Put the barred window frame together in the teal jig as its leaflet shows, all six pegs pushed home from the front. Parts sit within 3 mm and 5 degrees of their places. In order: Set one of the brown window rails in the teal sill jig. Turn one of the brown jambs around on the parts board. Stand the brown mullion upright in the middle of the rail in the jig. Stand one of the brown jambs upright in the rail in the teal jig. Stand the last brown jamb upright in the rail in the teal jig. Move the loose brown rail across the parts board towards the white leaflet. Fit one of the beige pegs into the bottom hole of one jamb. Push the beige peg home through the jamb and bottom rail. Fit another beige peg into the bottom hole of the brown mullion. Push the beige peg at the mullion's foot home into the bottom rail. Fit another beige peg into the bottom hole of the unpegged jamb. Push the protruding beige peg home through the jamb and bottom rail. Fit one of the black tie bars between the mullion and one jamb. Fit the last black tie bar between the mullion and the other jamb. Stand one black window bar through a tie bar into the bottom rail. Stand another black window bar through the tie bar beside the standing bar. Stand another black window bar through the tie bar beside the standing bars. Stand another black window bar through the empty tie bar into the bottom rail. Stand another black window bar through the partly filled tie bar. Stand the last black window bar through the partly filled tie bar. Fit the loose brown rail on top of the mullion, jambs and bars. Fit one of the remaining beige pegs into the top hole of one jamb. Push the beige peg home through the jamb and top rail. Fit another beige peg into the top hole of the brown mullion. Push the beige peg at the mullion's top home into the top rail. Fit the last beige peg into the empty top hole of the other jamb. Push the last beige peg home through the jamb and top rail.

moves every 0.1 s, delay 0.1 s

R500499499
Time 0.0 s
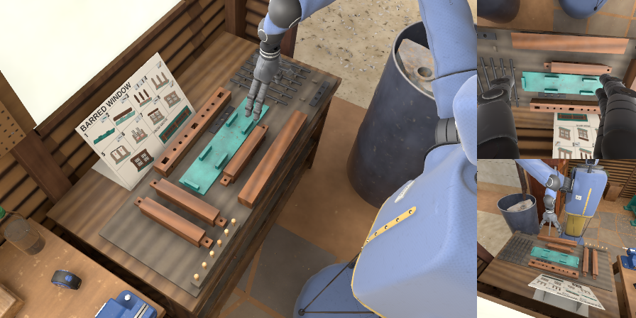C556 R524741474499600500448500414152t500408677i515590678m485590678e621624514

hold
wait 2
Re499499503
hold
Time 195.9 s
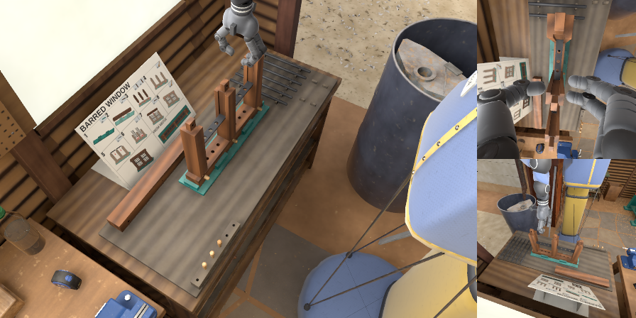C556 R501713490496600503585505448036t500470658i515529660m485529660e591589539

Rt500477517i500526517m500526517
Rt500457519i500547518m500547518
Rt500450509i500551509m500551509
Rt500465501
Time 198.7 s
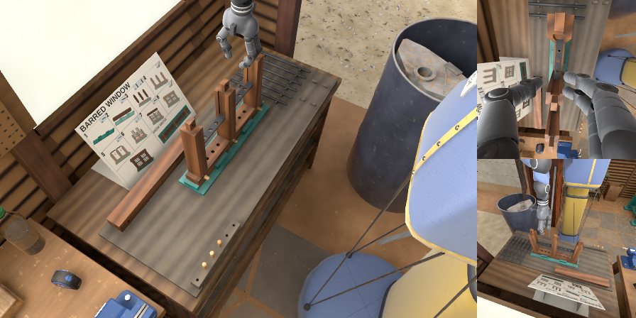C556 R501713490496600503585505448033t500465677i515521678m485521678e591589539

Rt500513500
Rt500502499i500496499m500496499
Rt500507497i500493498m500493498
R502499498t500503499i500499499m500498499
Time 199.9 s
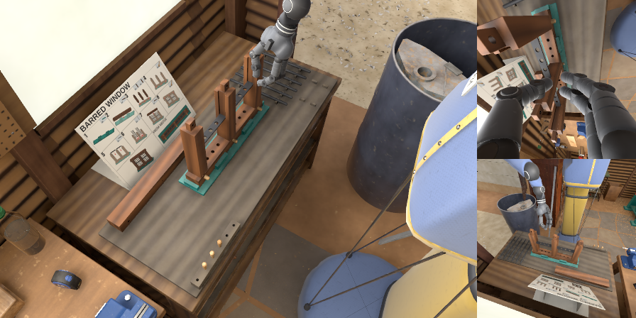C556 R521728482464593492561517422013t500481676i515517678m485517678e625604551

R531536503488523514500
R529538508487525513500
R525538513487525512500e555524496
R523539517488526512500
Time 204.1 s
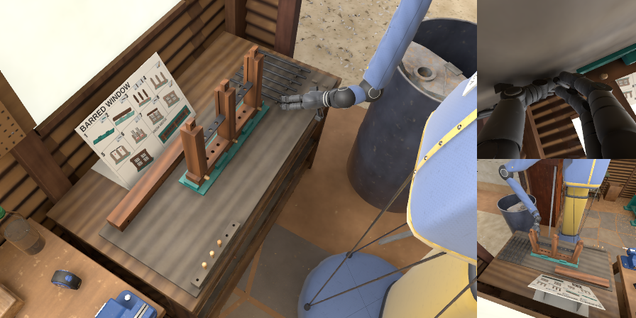C556 R551799521428555543432459439002t500486677i515514678m485507678e654667542

Rt500522488i500479490
Rt500520489i500478490m500491495
Rt500520490
hold
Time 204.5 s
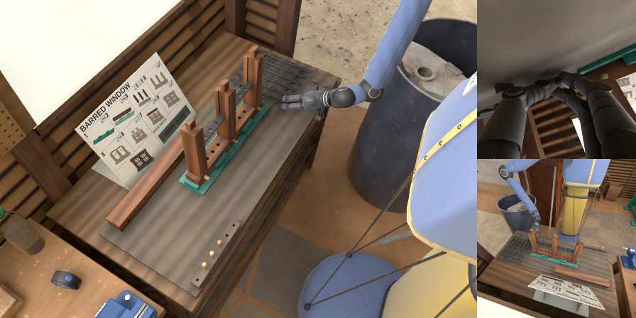C556 R551799522428555543432459439000t500490675i515513678m485501674e654667542

R500498498i500477490
R500495498499500499500
R499491499498500497500
R497483501495500494500
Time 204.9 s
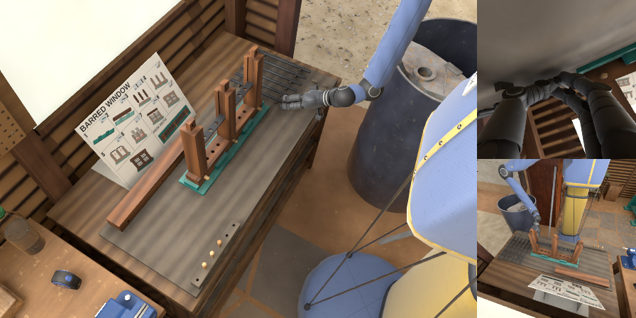C556 R551798521429556543432459439000t500491675i515513679m485501674e654666542

R496476502492500492500
R495470505490501491500
R494468505488501491500
R492466506486501491500e519455510
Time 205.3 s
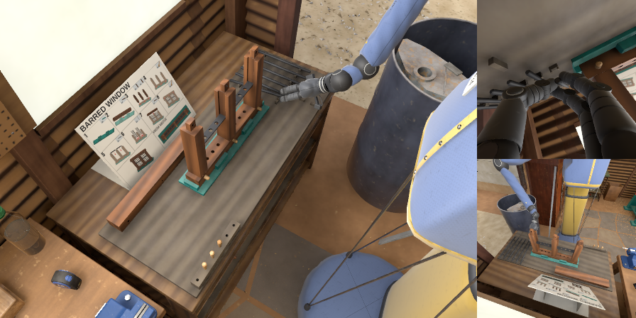C556 R549788523436568536427460445000t500491675i515513679m485501674e661652547

R491466507484503491500
R491466509482504492500
R490466510481505492500
R486462513477508492500t500519490i500476488
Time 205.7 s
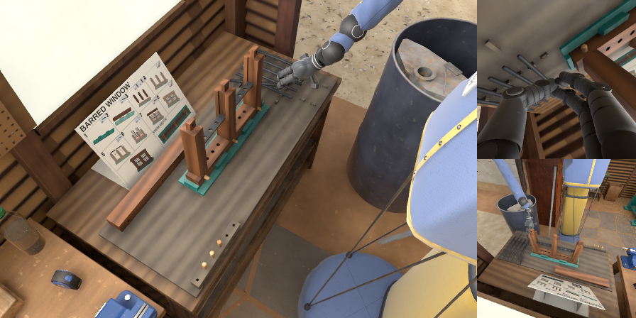C556 R545775526445581520420457458000t500491675i515514679m485501674e668636550

R482460515474511492500
R480461517473513492500
R479464518473515493500e487488503
R478468517474517493500e484492503
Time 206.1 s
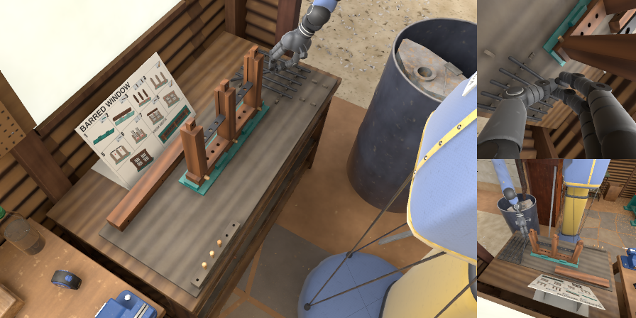C556 R537760532455589496411455489000t500491675i515513678m485501674e669627551

R476471517476519493500e479496503
R476474517477520493500e479500502
R475476518478520494500e478500502
R475480517480522493500
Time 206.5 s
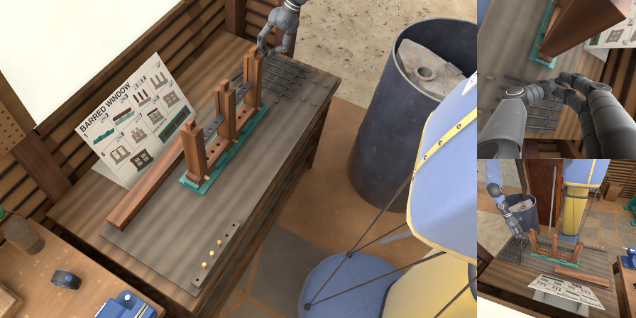C556 R527749539459588475411467530000t500491675i515513678m485501674e662625552

R474482516481523492500t500518491
R475484516483523492500
R476487515485522493500
R477489513487522493500
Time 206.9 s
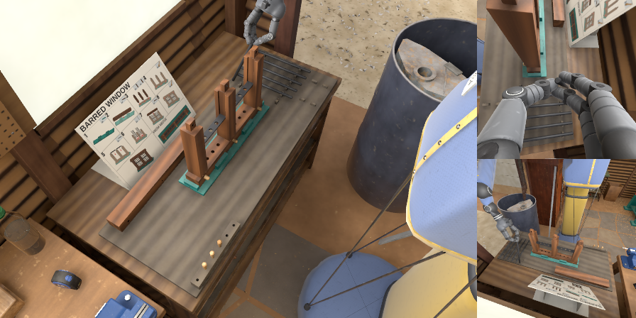C556 R516742547459584465425490565000t500491675i515513678m485501674e652626553

R478490512489521493500
R480492511491519493500
R482493510492517493500
R483493509493517493500e481503498
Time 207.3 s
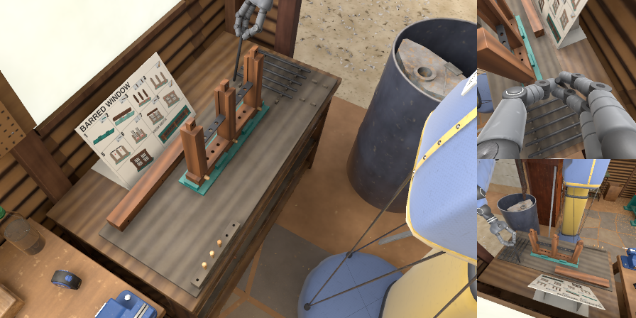C556 R506739553457583464448510585000t500491675i515513678m485501674e644629552

R484492507494516494500e482500499
R485485505495513495500e484500499
R486477499497510495500i500475487e485498499
R486470488498505496500e485495499
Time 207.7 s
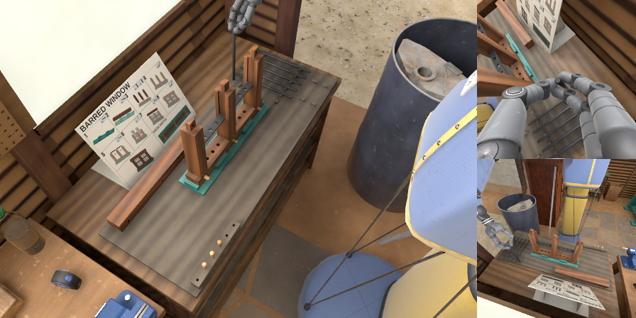C556 R499735556457583465469522592000t500491675i515513678m485501674e637629552

R485467478499499498500e482492500
R484466466500493499500e480489499
R483467455500488500500
R481471447500485500500
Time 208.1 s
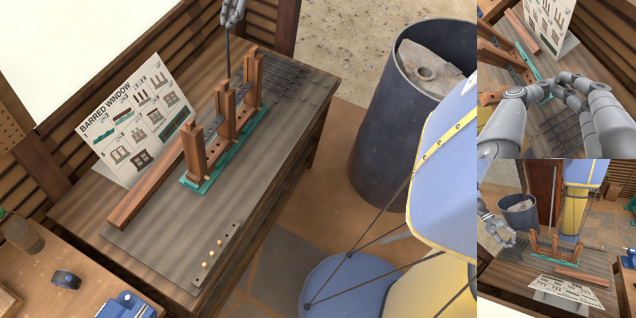C556 R492721545460584463466524591000t500491675i515513678m485501674e632624552

R480476444500484499500
R479478442500483500500e458491494
R479478441500483500500e457489492
R480477441500483500500e455492490
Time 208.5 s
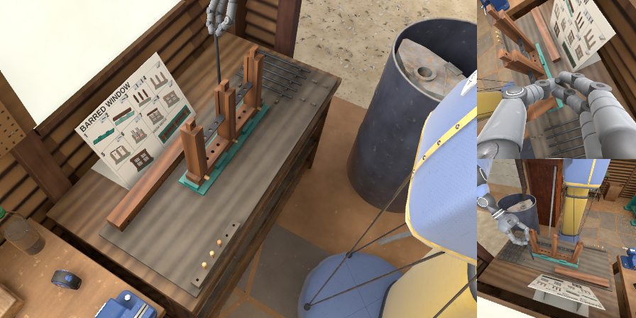C556 R483712521471584455445524580000t500491675i515513678m485501674e619621550

R479477441500483500500e453492487
R479478442499483500500t500517492i500474487e451488485
R479478441499483500500
R479478441500483500500
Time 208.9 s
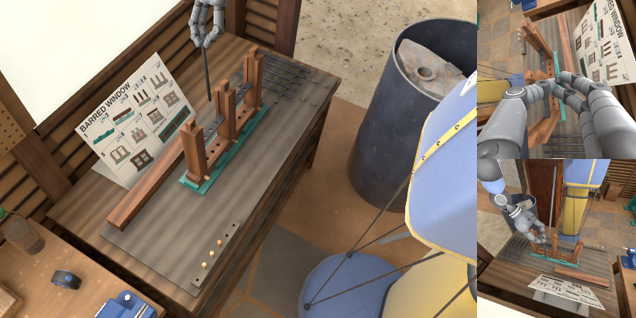C556 R474703495483584448426524563000t500491675i515513678m485501674e600616545

R480478442500483500500
R482478442500484499500e449486472
R485479443500485499500e453475474
R492482448500487500500e464473477
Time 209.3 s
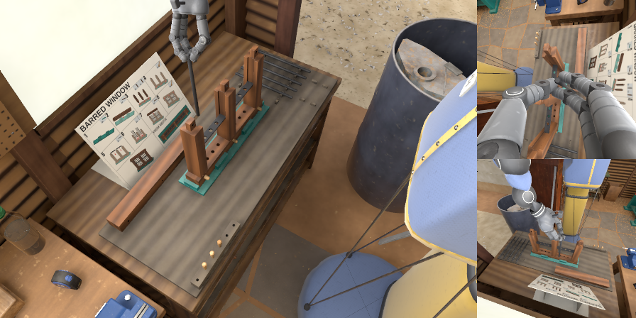C556 R465694470497584446413525543000t500490675i515513678m485501674e579610535

R501485455500490500500e476482483
R509489464499492500500
R514493471499495500500
R515495480
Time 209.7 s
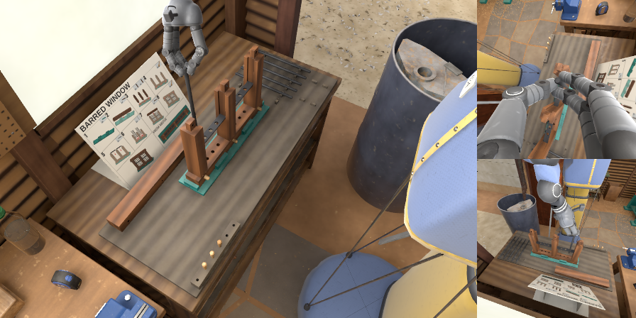C556 R466689452505584446408525530000t500490675i515513678m485501674e568602528

R515497486500499500500
R511497491
R506498494
hold
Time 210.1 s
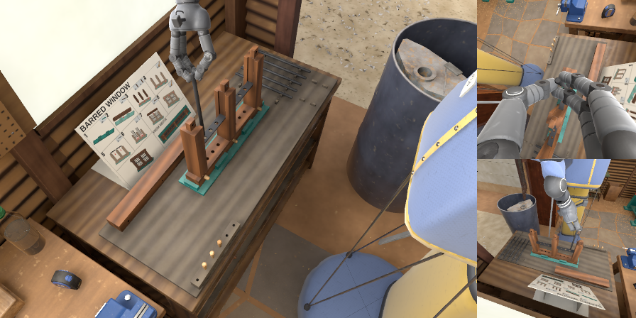C556 R472689447506584446407524529000t500490675i515513678m485501674e570603529

R501498497
R501498498
hold
hold
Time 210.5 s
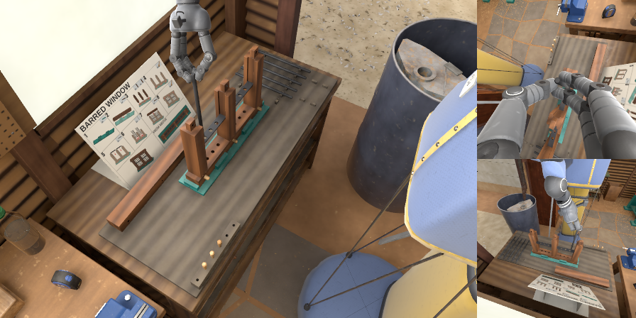C556 R472689446506584446407525529000t500490675i515513678m485501674e570603529

hold
hold
hold
Rt500517492i500473486m500492496
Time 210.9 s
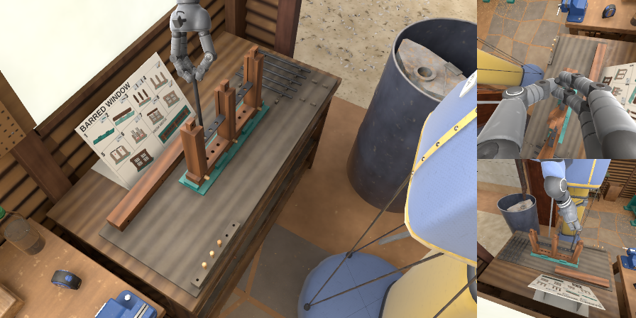C556 R472689446506584446407525529000t500490675i515513678m485501674e570604529

R501499499
R501500500
R502501501
R502502501
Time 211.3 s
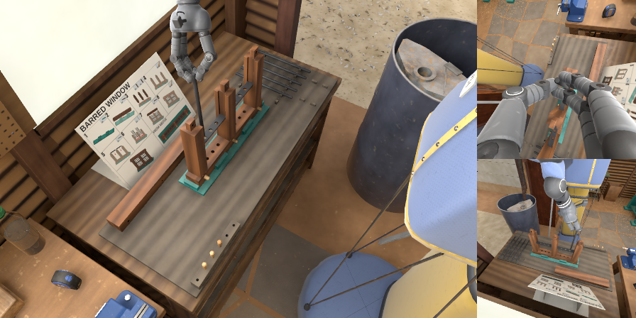C556 R472689447506584446407525528000t500490675i515513678m485501674e570604529

R501502500
R501501500
R501501500
R501500500
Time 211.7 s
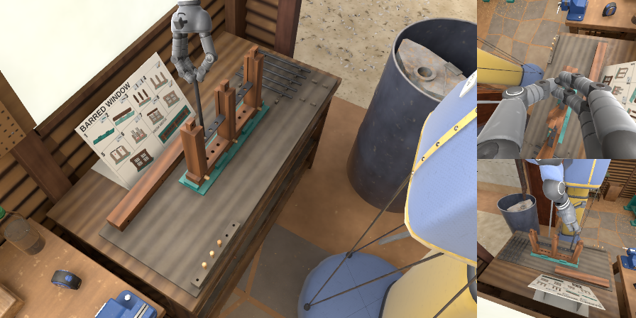C556 R472691448506584446407525528000t500490675i515513678m485501674e571605530

R501499499
R501498499
hold
hold
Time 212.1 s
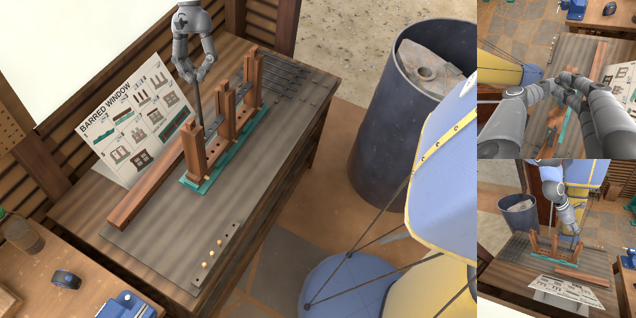C556 R472691448506584446407525529000t500490675i515513678m485501674e571605530

hold
hold
Rt500516493i500473485
hold
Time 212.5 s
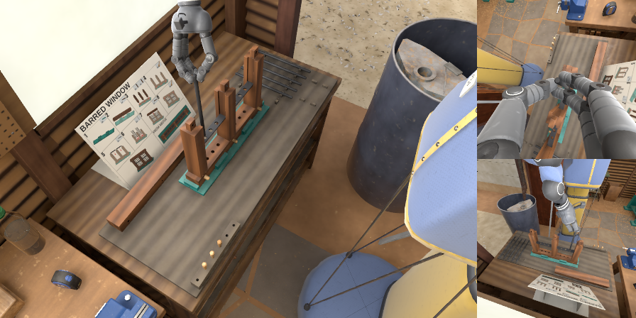C556 R472691448506584446407525529000t500490675i515513678m485501674e571605530

hold
R501499498
hold
R501499498
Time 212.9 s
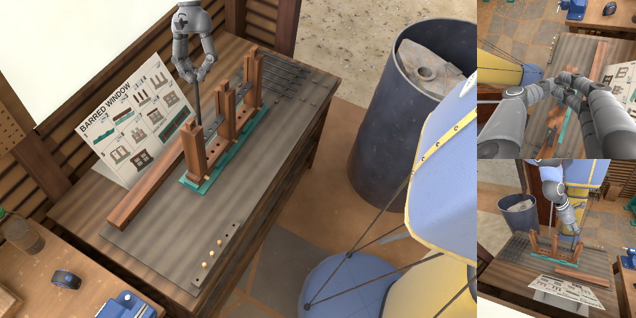C556 R472692448506584446407525529000t500490676i515513678m485500673e571605530

R501499498
R501500498
hold
R501500498
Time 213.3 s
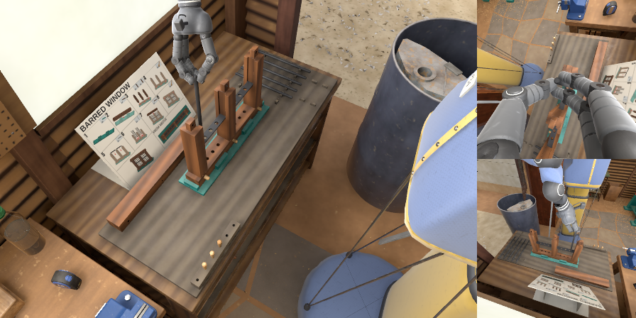C556 R473692448506584446407525529000t500490676i515513678m485500673e571605530

R501501498
R501502498
R501498498
hold
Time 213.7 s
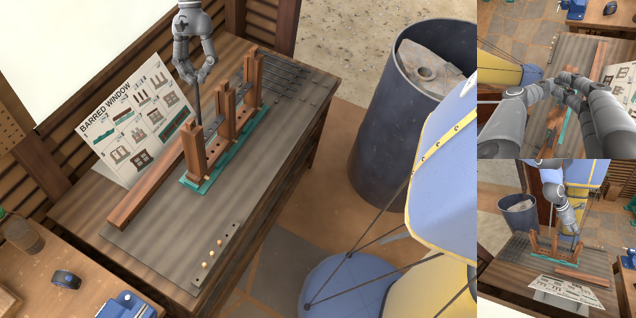C556 R473693448506584446407525528000t500490676i515512678m485500673e571606530

hold
hold
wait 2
R501497498
hold
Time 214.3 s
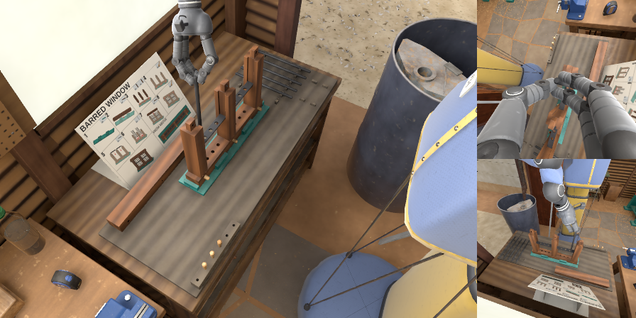C556 R473693448506584446407525529000t500490676i515512678m485500673e571606530

R500496499
R500495499
R501495498
R501496498
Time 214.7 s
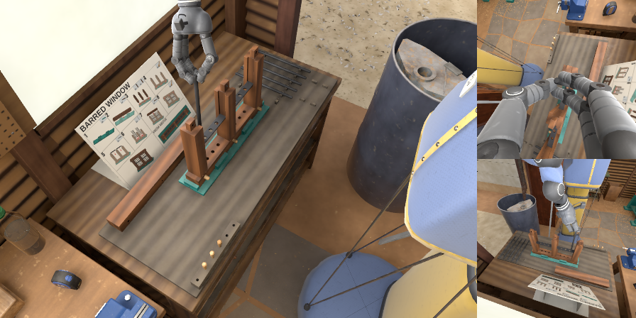C556 R472692448506584446407525529000t500490676i515512678m485500673e571605530

hold
R501497498
hold
hold
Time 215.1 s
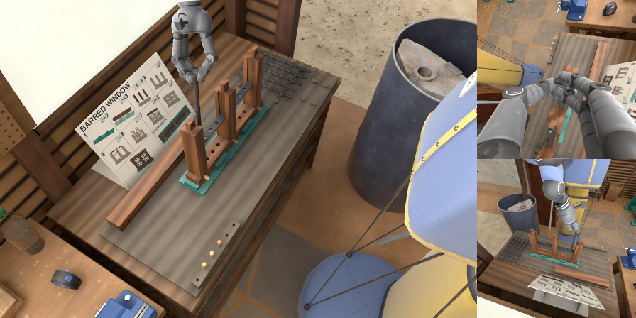C556 R473691447506584446407525529000t500490676i515512678m485500673e571605530

hold
hold
hold
hold
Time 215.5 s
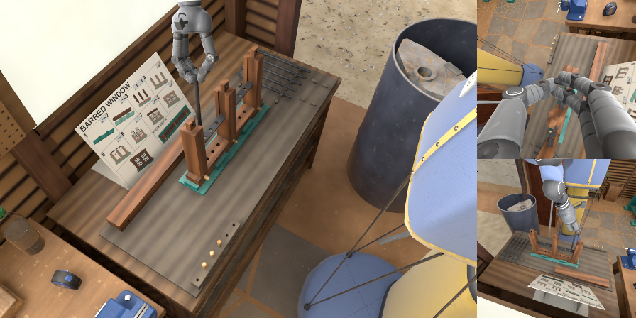C556 R473691447506584446407525529000t500490676i515512678m485500673e571605530

R501498499
R502498499
R503498499
R504499499
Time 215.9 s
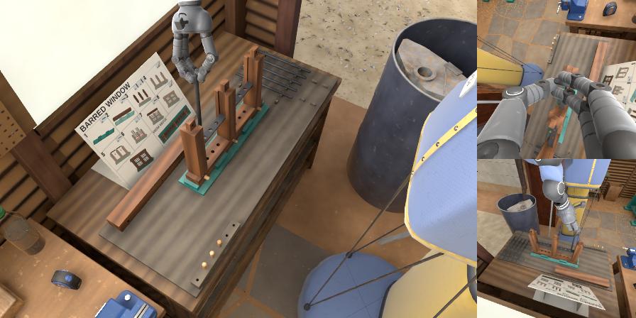C556 R473691448506584446407525529000t500490676i515512678m485500673e571605530

R505499499
R505498499
R505498499
R504498499
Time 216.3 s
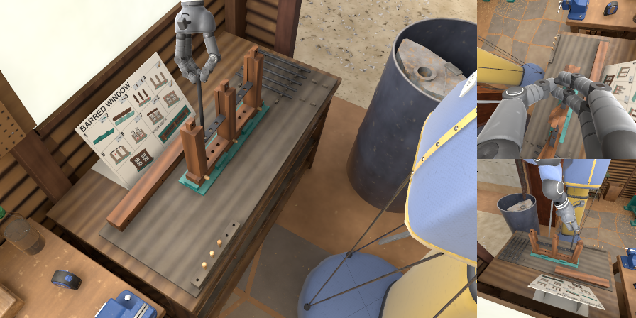C556 R475691448506584446407525529000t500490676i515512678m485500673e572605531

R503498499
hold
hold
R501498498
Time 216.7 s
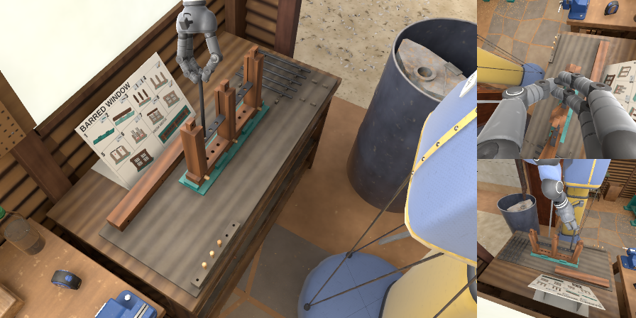C556 R476691448506584446407525529000t500490676i515512678m485500673e573606531

hold
hold
hold
hold
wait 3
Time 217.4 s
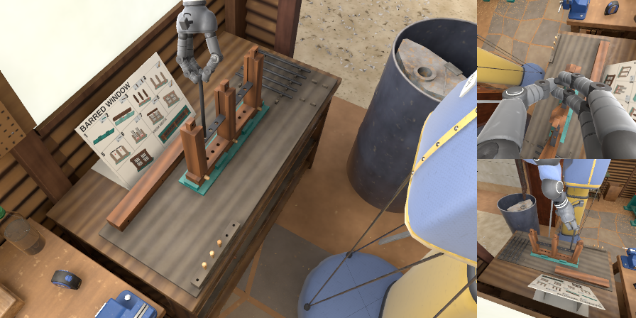C556 R476691448506584446407525529000t500490676i515512678m485500673e573606531

R501499498
hold
hold
R501499499
R501501498
